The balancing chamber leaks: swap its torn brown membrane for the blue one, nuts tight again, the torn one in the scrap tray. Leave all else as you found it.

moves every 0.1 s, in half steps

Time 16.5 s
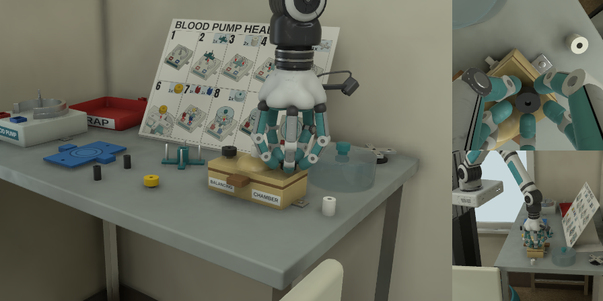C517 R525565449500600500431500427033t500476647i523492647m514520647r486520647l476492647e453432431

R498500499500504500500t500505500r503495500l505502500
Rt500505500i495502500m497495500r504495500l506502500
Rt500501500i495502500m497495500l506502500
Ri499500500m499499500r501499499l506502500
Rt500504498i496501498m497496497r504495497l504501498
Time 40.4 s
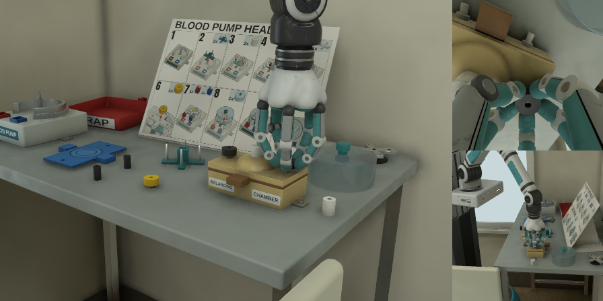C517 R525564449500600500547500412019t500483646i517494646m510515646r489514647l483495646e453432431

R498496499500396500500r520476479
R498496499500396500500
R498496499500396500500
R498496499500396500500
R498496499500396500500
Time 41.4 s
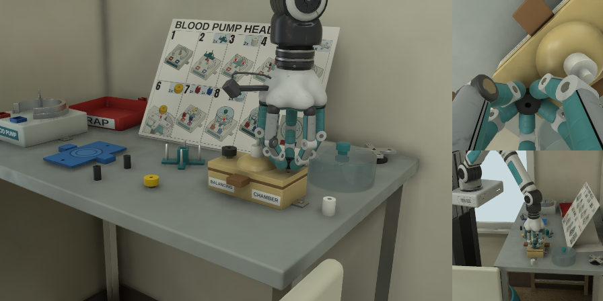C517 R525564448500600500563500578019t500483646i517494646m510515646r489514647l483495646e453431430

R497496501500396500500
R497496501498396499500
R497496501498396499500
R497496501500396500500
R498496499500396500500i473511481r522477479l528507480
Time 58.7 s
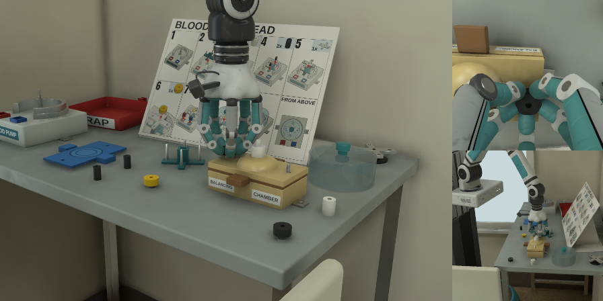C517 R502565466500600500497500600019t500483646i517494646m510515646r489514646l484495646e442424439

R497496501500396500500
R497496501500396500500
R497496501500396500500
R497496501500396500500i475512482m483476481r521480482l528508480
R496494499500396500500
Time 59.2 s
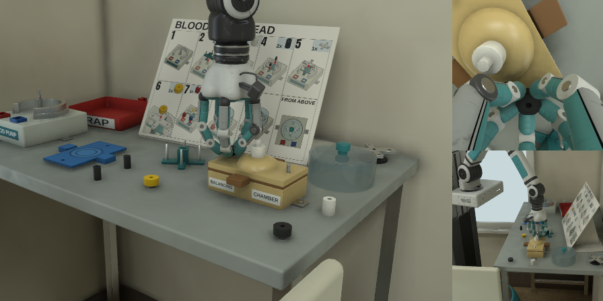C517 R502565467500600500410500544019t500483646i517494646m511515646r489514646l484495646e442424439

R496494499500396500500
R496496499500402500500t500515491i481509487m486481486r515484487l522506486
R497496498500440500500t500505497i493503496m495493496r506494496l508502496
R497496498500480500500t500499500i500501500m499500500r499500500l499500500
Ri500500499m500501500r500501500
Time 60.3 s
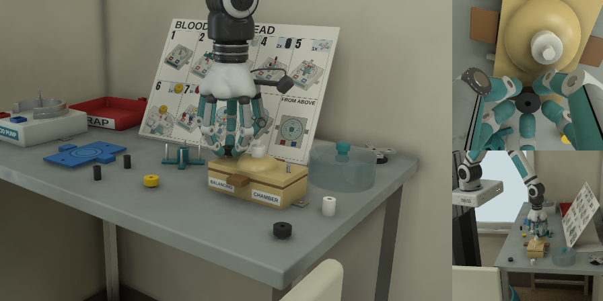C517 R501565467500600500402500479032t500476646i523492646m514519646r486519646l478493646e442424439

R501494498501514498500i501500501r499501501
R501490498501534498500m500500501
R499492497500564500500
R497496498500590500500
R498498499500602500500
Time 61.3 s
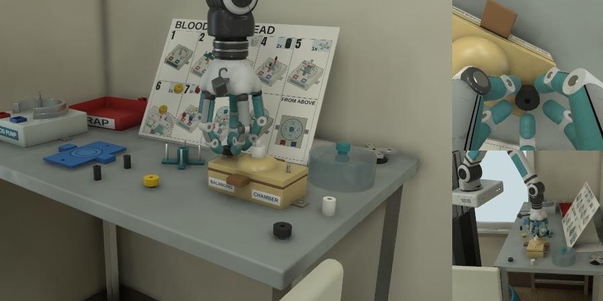C517 R501563467500600500458500591034t500475647i524492647m515520647r485520647l476492647e441423439

R499498497500604500500
R501498498500604500500
R498498499500602500500
R498500499500602500500
R499500497501604498500
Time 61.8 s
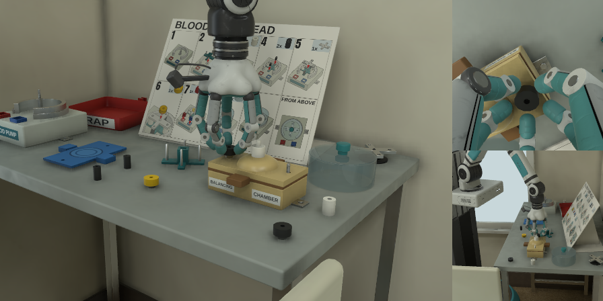C517 R501563467500600499560501580034t500475647i524492647m515520647r485520647l476492647e441423439

R499498497501604498500
R498498499502602501500
R498498499502602501500
R499498497500604500500
R499498497500604500500
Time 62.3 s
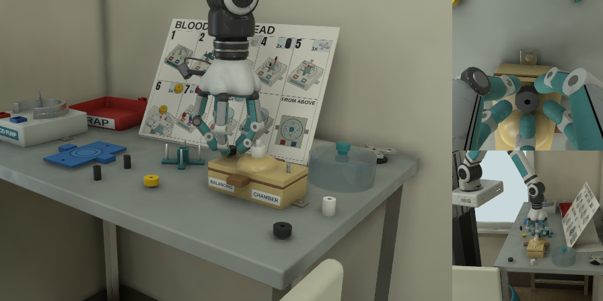C517 R501563467500600499600500494034t500475647i524492647m515520647r485520647l476492647e441423439

R498498499500604500500
R498498499501604498500
R499498497501602498500
R499498497502602501500
R500498500502604501500
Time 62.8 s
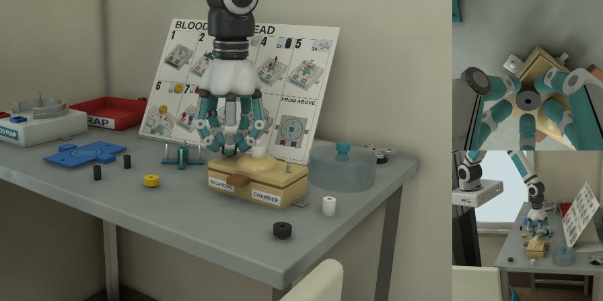C517 R501563466500600500559500419034t500475647i524492647m515520647r485520647l476492647e441423438

R498500499500604500500
R499498497500602500500
R499498497500598500500
R498502499500576500500
R498508499500548500500t500502500i498501500m498498500r501499500l502501500
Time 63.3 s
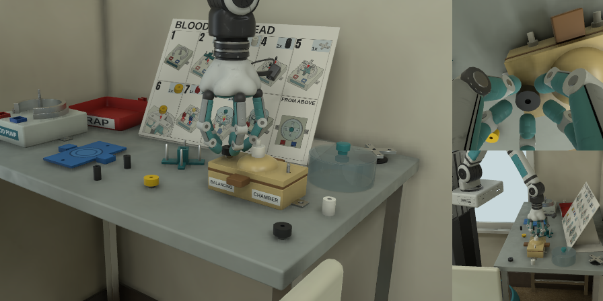C517 R501563467499600500470500405034t500475647i524492647m515520647r485520647l476492647e441423439

R498506499501522498500t500505500i495502500m496495500r503496500l505502500
R501500498501506498500t500505500l505502500
Rt500505500i495502500m496495500r503496500l505502500
Rt500505500i495502500m499499499r503496500l506502500
R498498499t500501500i495502500r501499500l506502500
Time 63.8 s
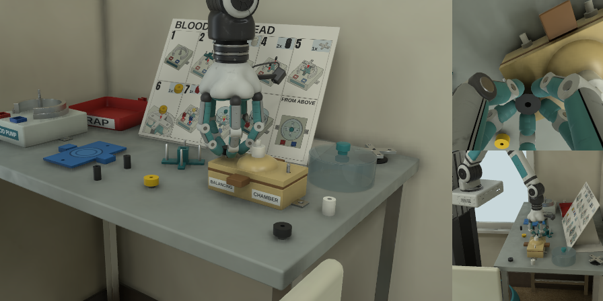C517 R501564467500600501455500411024t500481647i519494647m511516648r488517647l482494647e442424439

Rt500502499i498501499m498496498r502498499l503501499
R498500499500492500500t500509495i488504493m490486492r509488492l513504492
R499500497500456500500t500517490i477507485m484478485r515479485l522507484
R499498497500418500500t500522487i471509479m481473479r518475479l528510479
R498498499500400500500t500521487m483474479
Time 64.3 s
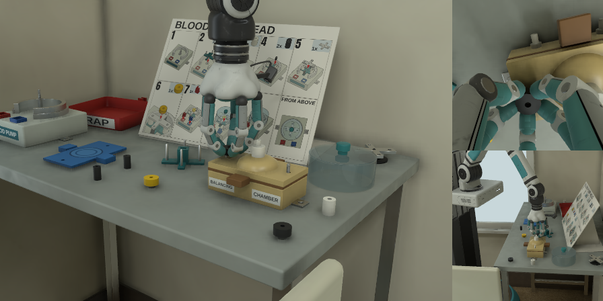C517 R501565467500600500486500401020t500482646i517495646m509515647r489515646l484494647e442424439

R498496499500396500500m484474480r517477481
R498496499500396500500i473508481
R498496499500396500500l527511480
R498496499500396500500
R498496499500396500500
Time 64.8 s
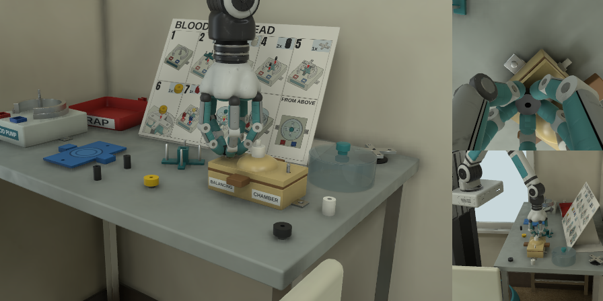C517 R501565467499600500575500434020t500482646i517495646m509515647r489515646l484494647e442424439

R498496499500396500500
R498496499500396500500
R500496500500396500500m485473480l527512479
R500496500500396500500
R498496499500396500500
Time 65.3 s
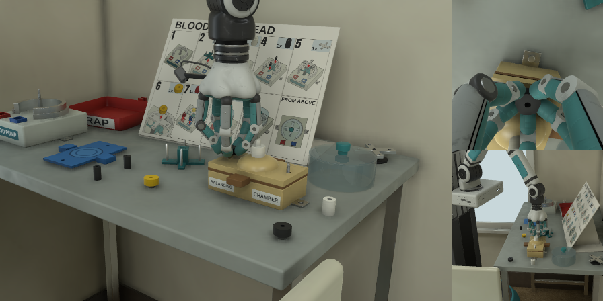C517 R501565466499600499597501526020t500482646i516494646m510515647r490515646l484495647e442424439

R498496499500396500500
R500496500500396500500m485474480r516475480
R500496500500396500500
R498496499500396500500
R498496499501396498500i474511480r515475480l528510479
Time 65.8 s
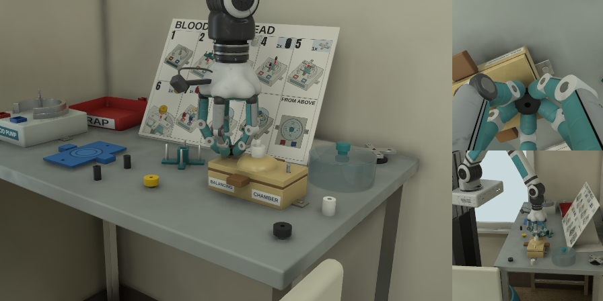C517 R501565466500600499541501591020t500482646i516493646m511514646r490515646l483495647e442424439

R498496499500396500500
R498496499500396500500
R498496499500396500500
R498496499500396500500
R498496499500396500500
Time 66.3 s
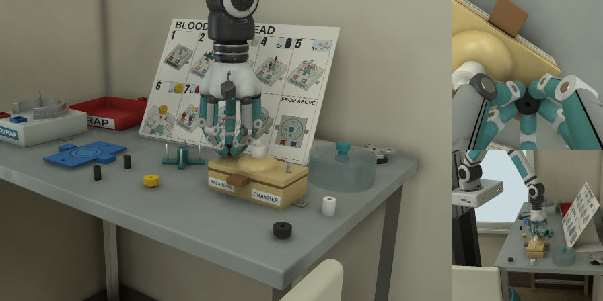C517 R501565466500600500438500578020t500482646i516493646m511514647r490515646l484495647e442424439

R498496499500398500500i474512481m484475481r514475481l528509479
R498496499500398500500
R498496499501396498500
R498496499501396498500t500519489i476510483m485477483r513477483l526508482
R498496499500426500500t500509495i488505493m493489493r506489493l512504493
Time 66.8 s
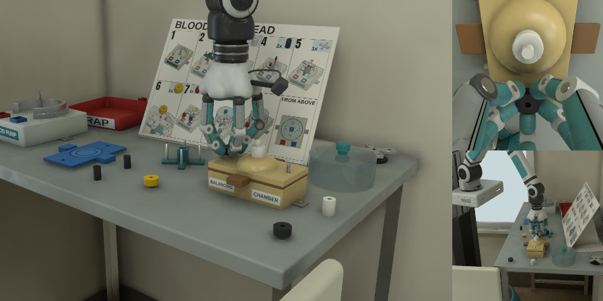C517 R502564466500600500400500502020t500482646i516494646m510515647r489515646l484494646e442424439

R498496499500470500500t500499500i500499500m500499500r501500500l500501500
R498496499500494500500i500499500m501500500r500501500l499501500
Ri500499500m501500500
Rt500500499i500500499m501500499r500501499l500501499
Rt500499499i501499499m501500499l499500499
Rt500495499i504498499m504504499r497504499l494499499
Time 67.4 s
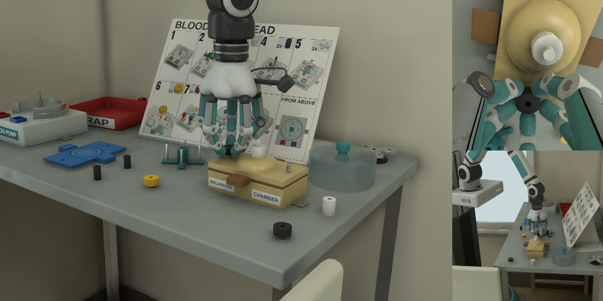C517 R501564467500600500402500479025t500479646i519494646m511517647r488517646l482494647e442424439

Rt500494500i505498500m504504500r497504500l493498500
Rt500497500i504499500m503503500r498503500l495499500
R498496499500512500500
R498494499500528500500t500501500
R498494499500554500500
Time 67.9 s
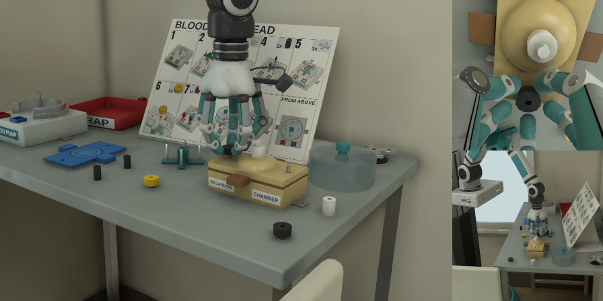C517 R501564467500600500401500489034t500475646i524492646m515520647r486520646l476492646e441423439

R499496497500582500500
R499498497500598500500
R499498497500604500500
R498498499500604500500
R498498499501604498500
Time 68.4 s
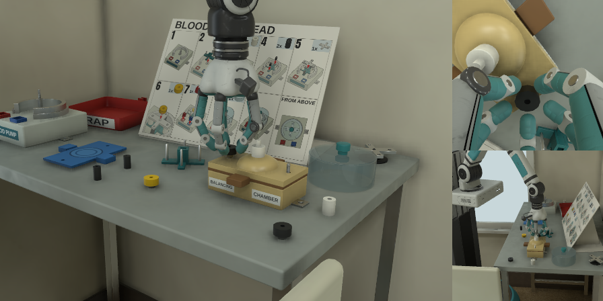C517 R501563466500600500422500563034t500475646i524492646m515521647r486520646l476492646e441423439

R498498499501604498500
R499498497500604500500
R499500497502604501500
R498500499502604501500
R498498499500602500500
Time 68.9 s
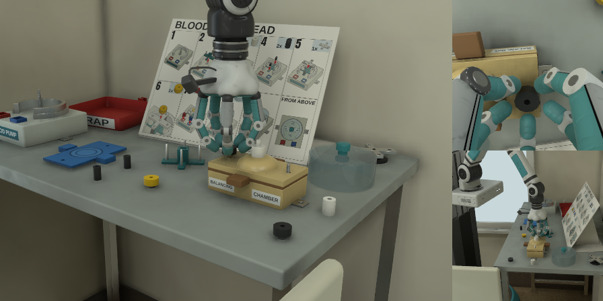C517 R501563467500600500510500599034t500475646i524492646m515521647r486520646l476492646e441423439

R501498498500602500500
R499498497500604500500
R499498497500604500500
R498498499500604500500
R498498499502604501500
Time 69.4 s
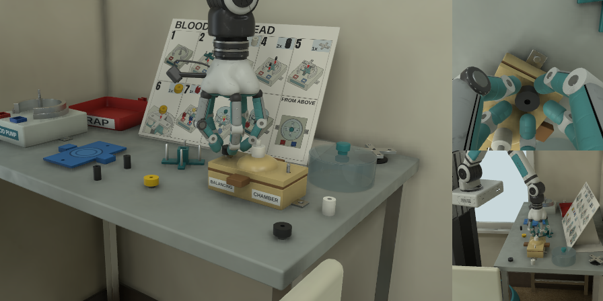C517 R501563467500600499593501538034t500475646i524492646m515521647r486520646l476492646e441423439

R498498499503604499500
R499498497501604498500
R499498497500602500500
R498498499500602500500
R498500499500604500500
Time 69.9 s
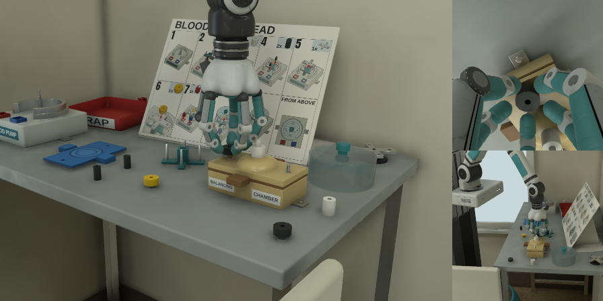C517 R501563467500600500583500444034t500475646i524492646m515521647r486520646l476492646e441423439

R499500497500604500500
R499498497500604500500
R498498499501604498500
R498498499501604498500
R499498497502602501500
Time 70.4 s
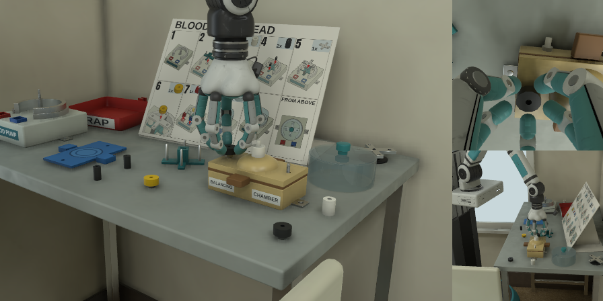C517 R501563467500600500499500400034t500475646i524492646m515520646r486520646l476492646e441423439

R501500498502582501500
R498506499500556500500
R498504499500530500500t500503500i497501500m498497500r502497500l503501500
Rt500504500m497496500l504501500
R499498497t500504500i496502500l504501500
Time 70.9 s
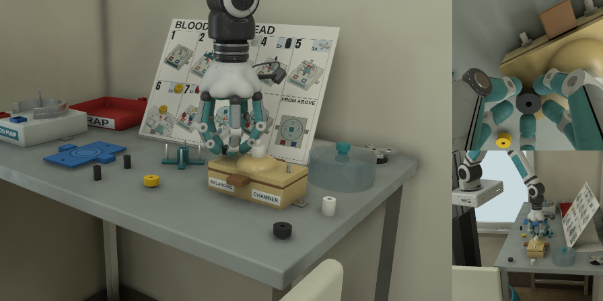C517 R501564467499600500454500411029t500478646i522492646m514518647r487519646l478493646e442424439

Rt500504500i496502500m497496500r502497500l504501500
Rt500504500i496501500m497496500r502497500l504501500
Rt500499500i496501500m499500500r502497500l504501500
Ri501500500m500500499r502496500l505501500
R498500499500470500500t500503499i498501499m497496498r501498499l502501499
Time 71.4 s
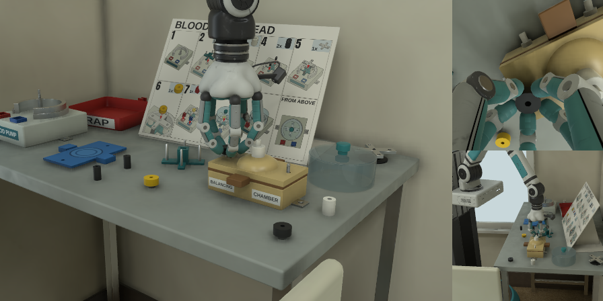C517 R501564467500600500454500411025t500479647i519494647m512517647r489516647l482494647e442424439

R498500499500426500500t500512495i486504492m490486492r508489493l513504492
R501498498501402498500t500516492i479506487m486480487r512484487l519507487
R501498498501396498500t500516491i478506486m486479485r513483486l520508486
R500498500500396500500t500518490i475507484m485476482r515480484l523510484
R500496500500396500500t500520488i473508481m484474479r516479482l525511481
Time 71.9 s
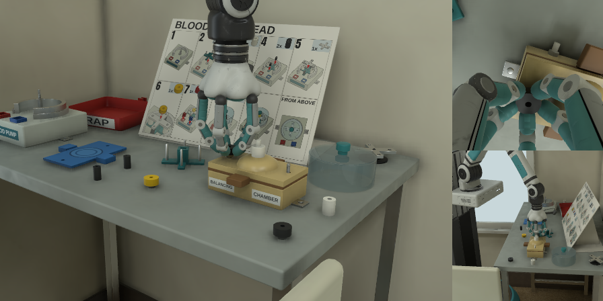C517 R501564466500600500528500404020t500482646i518495646m510516646r490514645l484493646e442424439

R500496500500396500500t500519488i473508482
R500496500500396500500i473507482l525511482
R500496500500396500500m485473480
R500496500500396500500
R500496500501396498500
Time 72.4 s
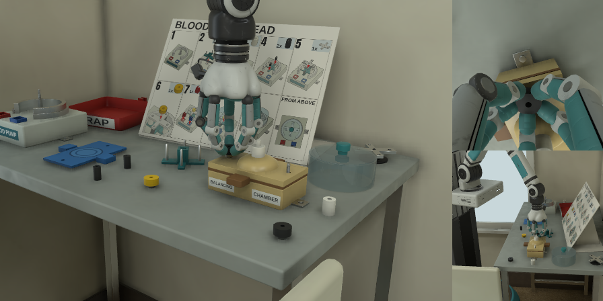C517 R501564466499600500598501480019t500483646i518496645m509516646r490514645l484494645e442424439

R500496500501396498500
R499496502500396500500
R499496502500396500500m486472479l524512482
R497496501500396500500
R497496501498396499500
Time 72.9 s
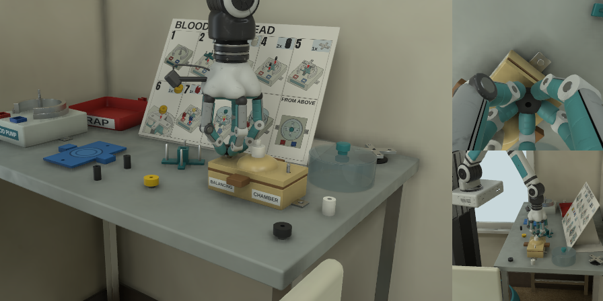C517 R502564466500600500571500571019t500483646i517496645m509516646r489514645l484494645e442424439

R497496501498396499500
R497496501500396500500
R497496501500396500500
R497496501500396500500m487472479l524513482
R497496501500396500500
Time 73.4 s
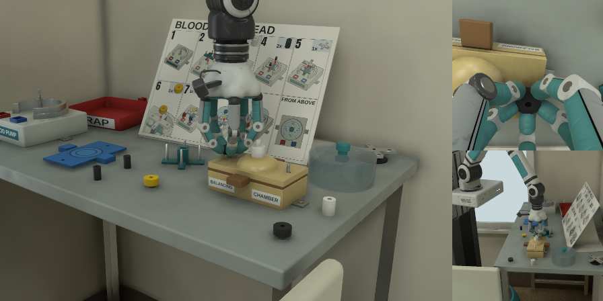C517 R502564466500600500490500599019t500483646i517495646m509516646r490514645l484494645e442424439

R497496498500396500500
R497496498500396500500
R497496498500396500500
R497496498500396500500
R497496498500396500500
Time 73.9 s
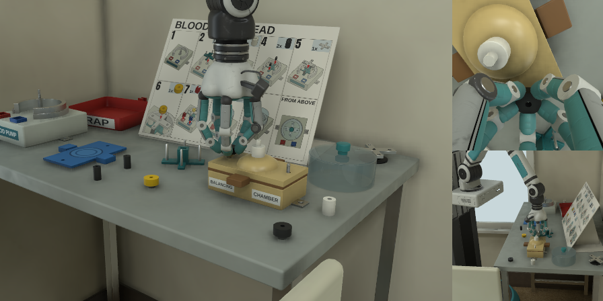C517 R502564467500600500407500537019t500483646i518495646m510516646r490514645l484494645e442424439

R497496498500396500500
R497496498500416500500t500511494i484504491m492483490r509488492l514508492
R498496499500456500500t500501499i498501499m499498499r501499499l501501499
Rt500499500i501500500m500501500r500501500l499500500
hold
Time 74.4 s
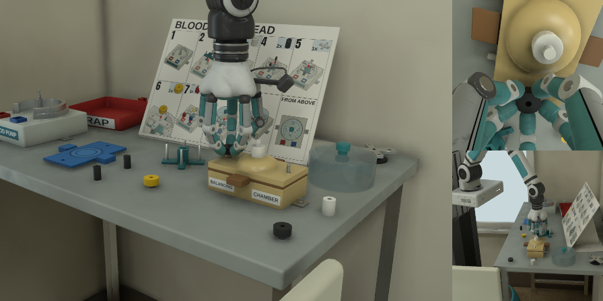C517 R501564467500600500402500479023t500481646i519495646m511517647r489515646l483493646e442423439

R499498497t500500499i500500499m500500499r500500499l500500499
Rt500499499i500500499m500500499r500500499l499500499
Rt500497499i503499499m502502499r498503499l497499499
Rt500496500m502503500r498503500l496499500
R498496499500506500500t500498500i502499500m502502500l498500500
R498494499501522498500t500499501i501499501m502501500l497500501
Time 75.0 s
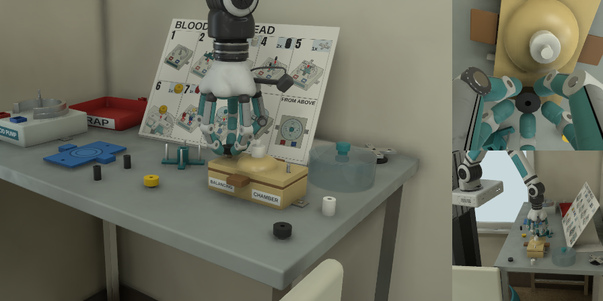C517 R501564467500600500402500481030t500477645i522494645m513520646r487518645l479492645e441423439

R499494497501546498500t500499501i501499501r499502501
R499496497500576500500i501499501m501500500l498500501
R499498497500596500500
R498498499500602500500t500499500
R498498499502604501500l499500500
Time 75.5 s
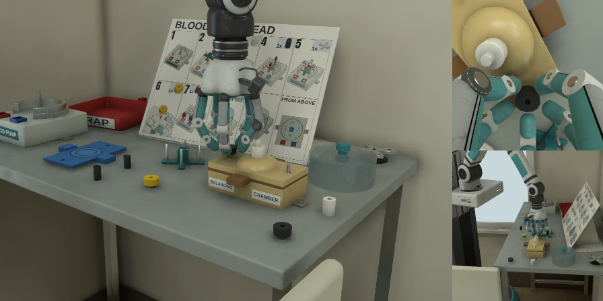C517 R501563467501600500414501551032t500476646i523493646m514520646r486520646l477492646e441423439

R498498499502604501500
R499500497500604500500
R499500497500602500500
R498498499500602500500
R498498499500604500500
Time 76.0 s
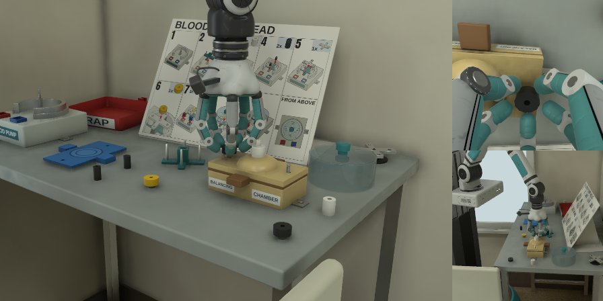C517 R501563466500600500494500600033t500475646i523493646m514520646r486520646l476492646e441423439

R498498499500604500500
R499498497500604500500
R499498497500604500500
R499498497501604498500
R499498497501604498500
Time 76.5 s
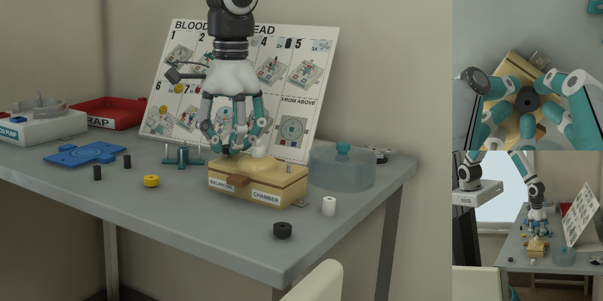C517 R501563466500600499586500551033t500475646i523493646m514520646r486520646l476492646e441423439

R498498499502602501500
R498498499502602501500
R499500497500604500500
R499498497500604500500
R500498500500604500500
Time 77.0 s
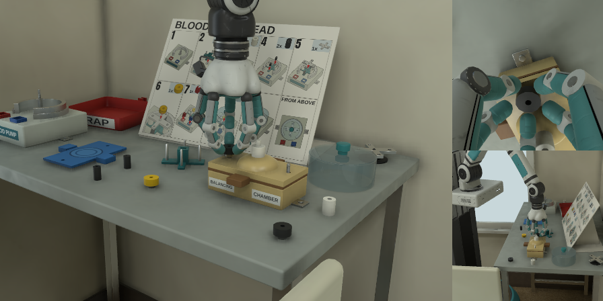C517 R501563466499600500590500457033t500475646i523493646m514520646r486520646l476492646e441423439

R500498500501604498500
R498498499501604498500
R499498497502604501500
R499498497502604501500
R499500497500602500500
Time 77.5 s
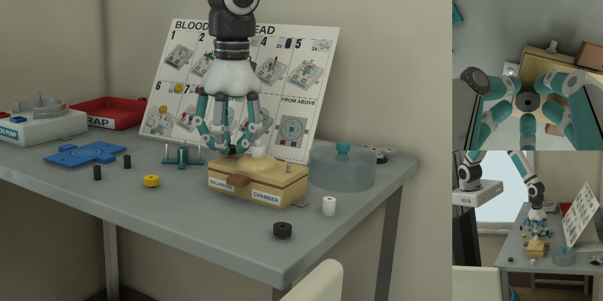C517 R501563467499600500514501401033t500475646i523493646m514520646r486520646l476492646e441423438

R498498499500602500500
R498500499500590500500
R498502499500564500500
R499504497500538500500t500503500i497501500m499498500r501498500l502501500
Rt500504500i496501500m498497500r502497500l504501500
